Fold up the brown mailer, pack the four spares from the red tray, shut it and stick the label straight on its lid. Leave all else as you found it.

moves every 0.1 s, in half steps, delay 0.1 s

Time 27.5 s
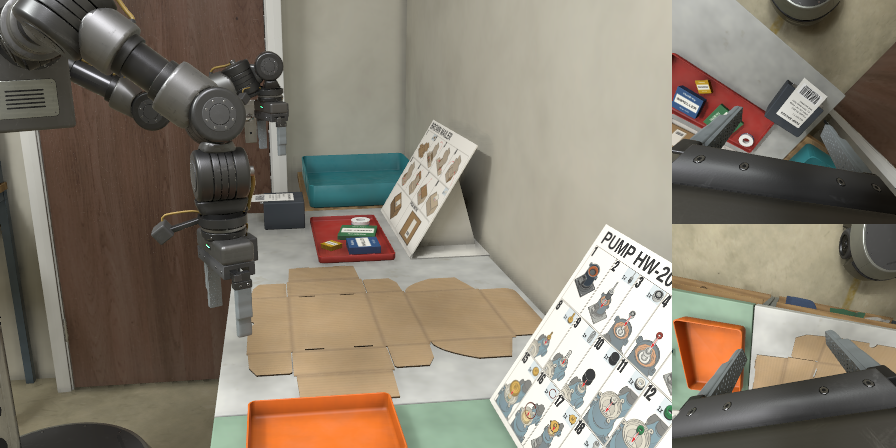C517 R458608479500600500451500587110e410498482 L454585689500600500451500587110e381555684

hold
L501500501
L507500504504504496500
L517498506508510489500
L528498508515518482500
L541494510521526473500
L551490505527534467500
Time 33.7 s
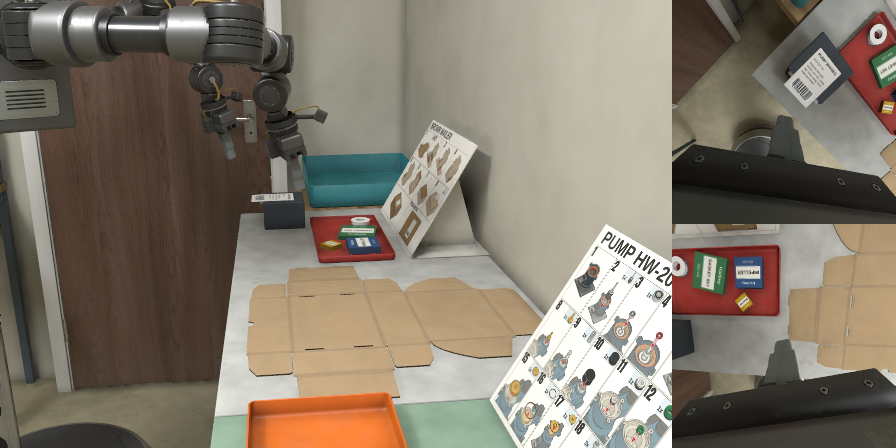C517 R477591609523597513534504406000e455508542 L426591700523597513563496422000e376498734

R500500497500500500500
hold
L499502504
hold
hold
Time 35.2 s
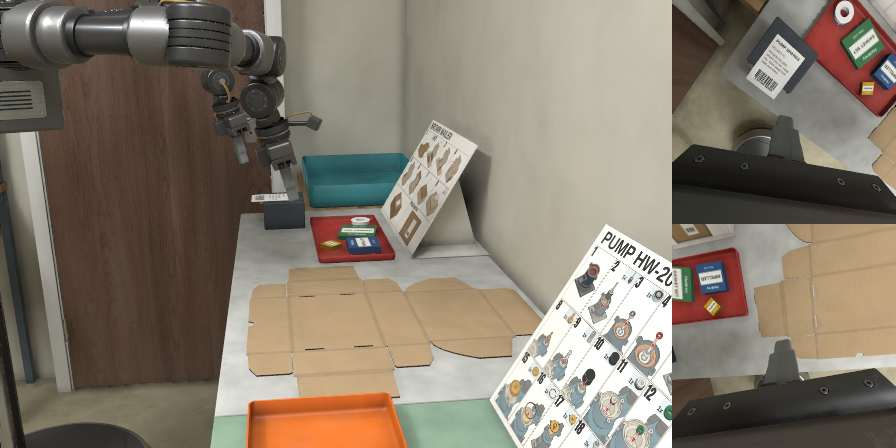C517 R475591587524597509521504402000e445509524 L437591685524597510552496414000e391498725

B500500436
R500500497 L500500497 B500500431
B500500427
B500500424
B500500421
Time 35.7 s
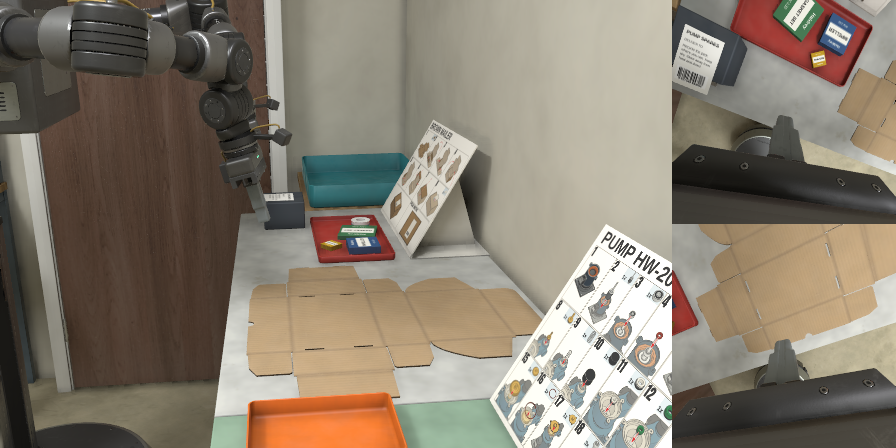C517 R462591544526597503493504400000e419509495 L452591649526597503526496404000e416498703

B500500419
L499498499 B500500417
B500500417
B500500416
R497498500 B500500417
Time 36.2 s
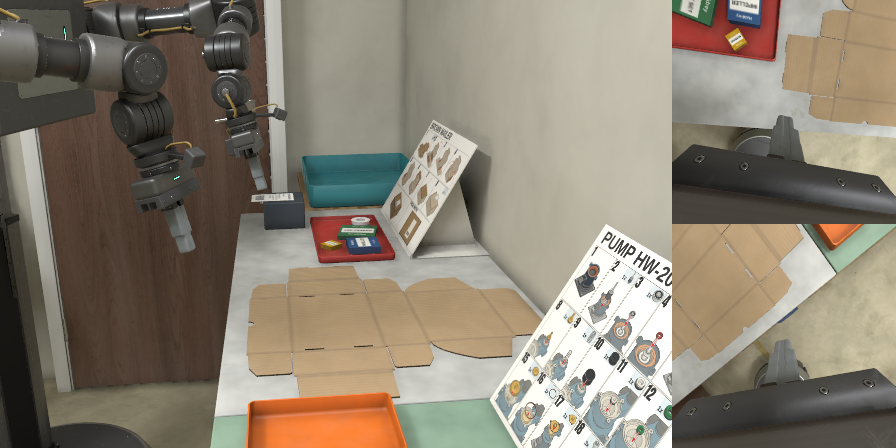C517 R434591503525597495463505407000e378509469 L456591606525597495496496400000e439498668

B500500419
B500500422
B500500425
R501500501 L500500503 B500500430
B500500434
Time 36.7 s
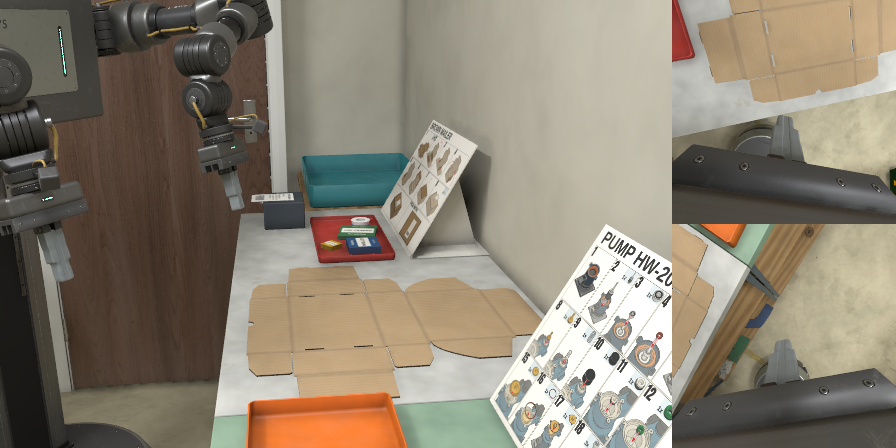C517 R397591473523597488438505422000e333509457 L448590565523597488467496406000e450498629

B500500439
B500500446
B500500452
R501498501 B500500459
R503498503 B500500466
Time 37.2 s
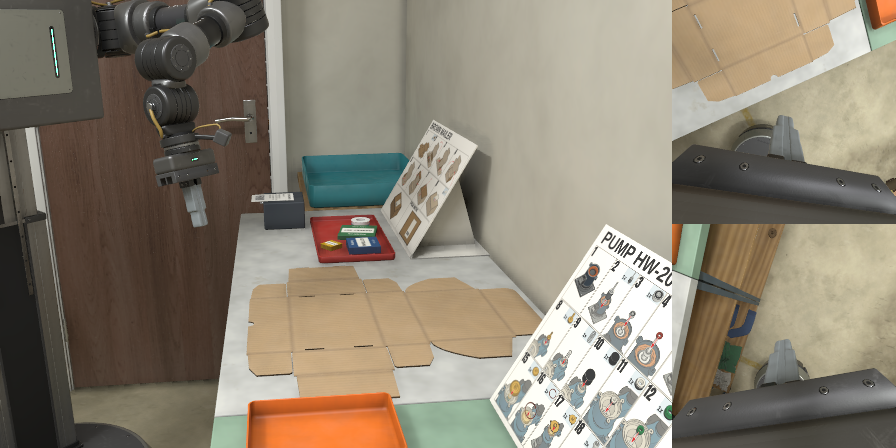C517 R366591459520597483423505437000e298509457 L435591539520597483448496415000e450498599

L503500503 B500500474
B500500481
R501500501 B500500489
R504500501 L500500503 B502500496
B508500500
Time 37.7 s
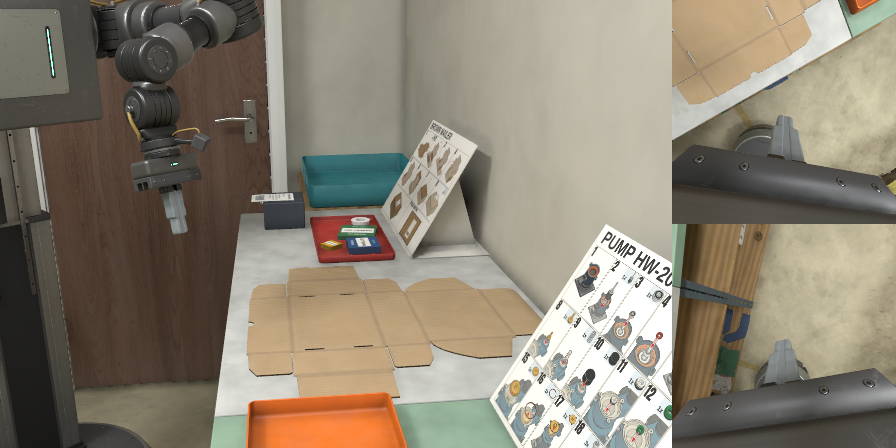C517 R355591456518597482418505443000e285509460 L429591530519597482441496419000e449498587

R503500500 B519500501
L506502497 B530500501
B541500500
B549500500
B557500500
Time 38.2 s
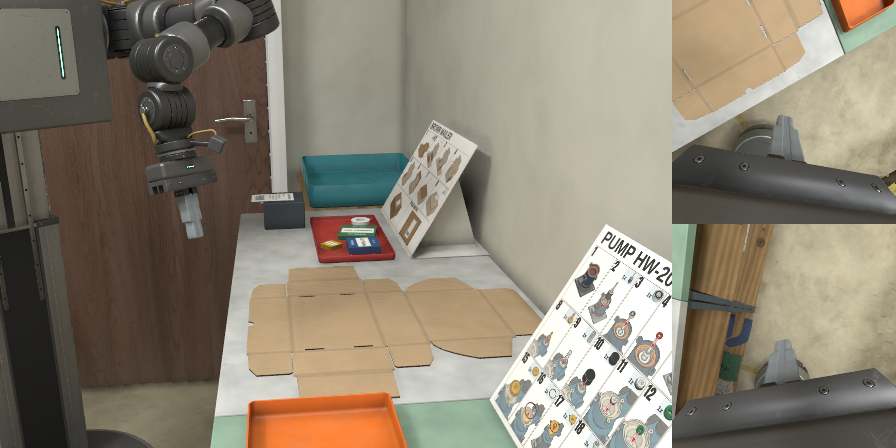C517 R365590446518597481418505443000e294509451 L440590520519596481441496419000e457498579

B561500500
B563500500
R500500500 B563500500
B563500500
B558500500
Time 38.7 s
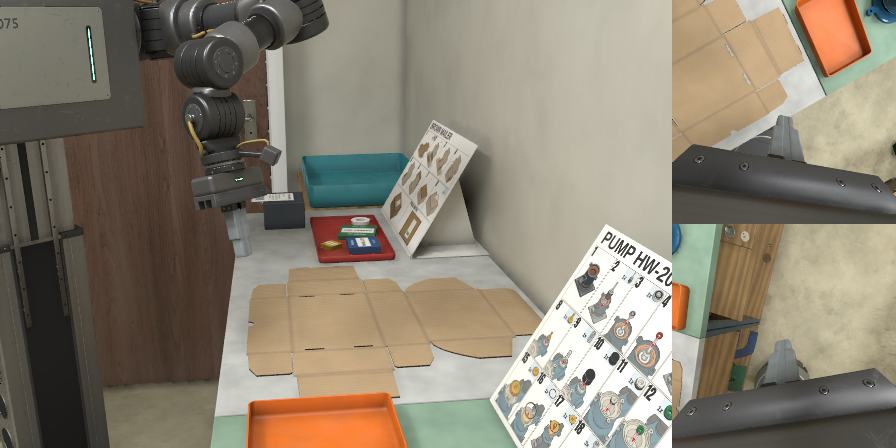C517 R389591422518597482418504443000e317509428 L464591496518597482441496419000e480498556

B553500500
B544500500
B535500500
B525500500
B514500500
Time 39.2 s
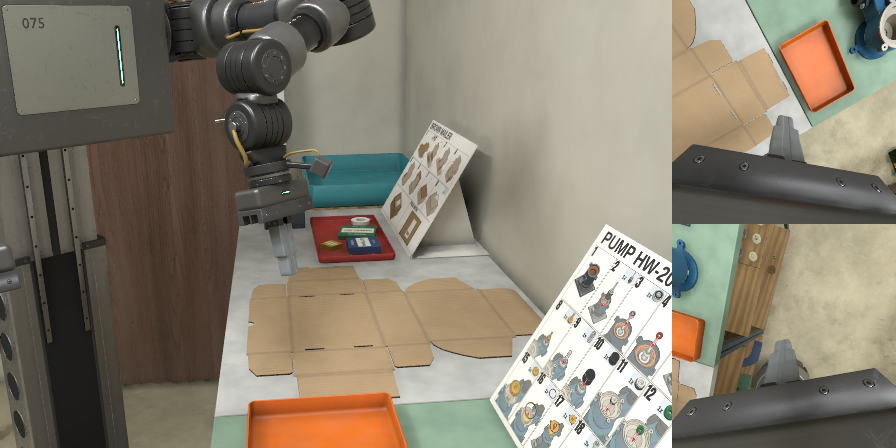C517 R407591404518597482418504443000e335509409 L482591478518597482441496419000e499498537

B504500502
B499500505
B499500510
B500500512
B500500511
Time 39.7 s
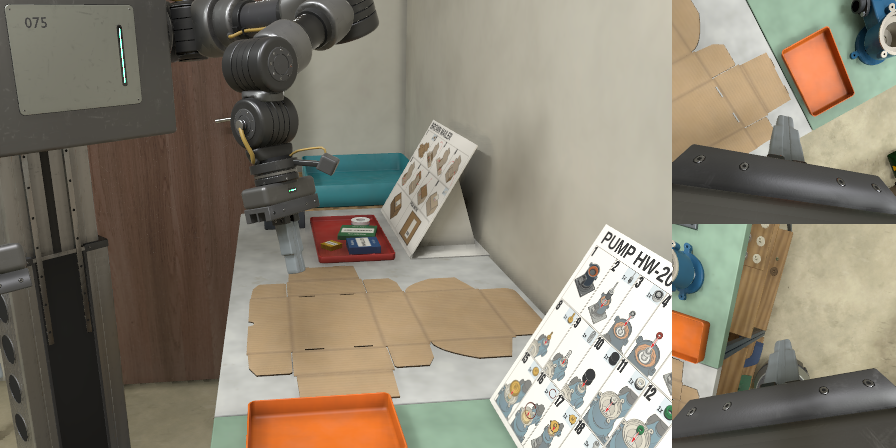C517 R410590404519597482419505441000e340509406 L484590480519596482443496418000e502498536

B500500507
hold
L496498501
B499500500
B500500501
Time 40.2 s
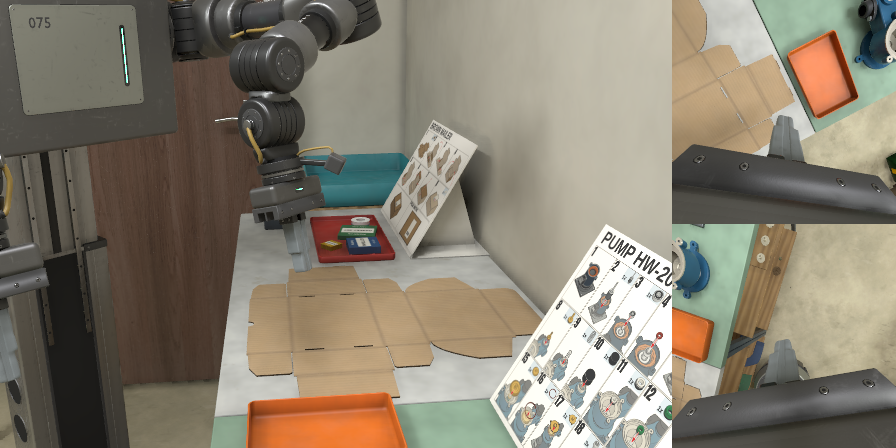C517 R413591405519597482420504440000e343509405 L485590481519597482444496417000e502498539

B500500502
B500500503
B500500504
B500500505
B500500505
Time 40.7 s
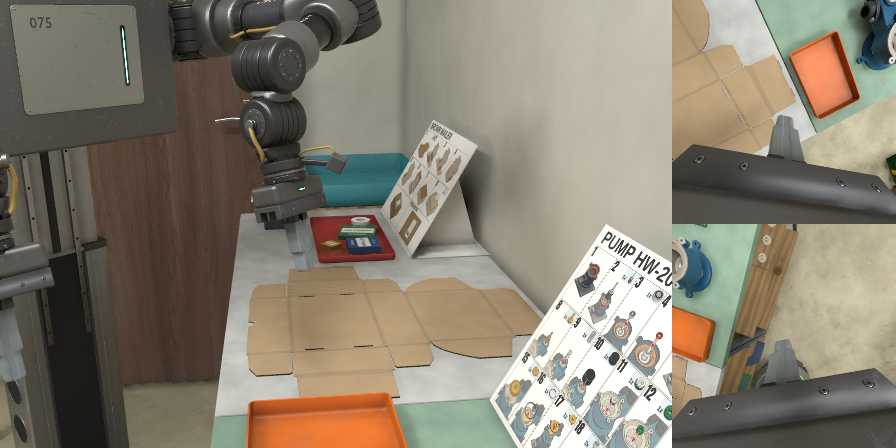C517 R415591405519597483421504439000e345509405 L486591483519597483445496416000e502498540

B500500505
B500500506
B500500507
B500500507
B500500507
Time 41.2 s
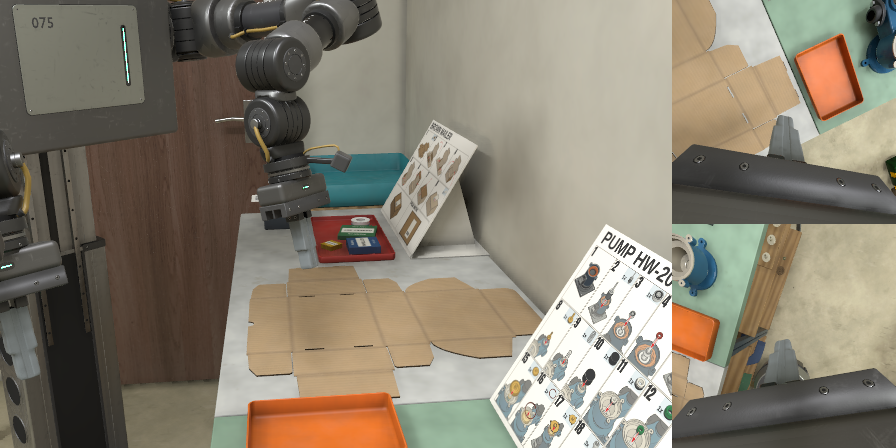C517 R418591406519597483422504437000e348509405 L488591485520597483447496415000e503498543

B500500507
B500500507
B500500508
B500500509
B500500509
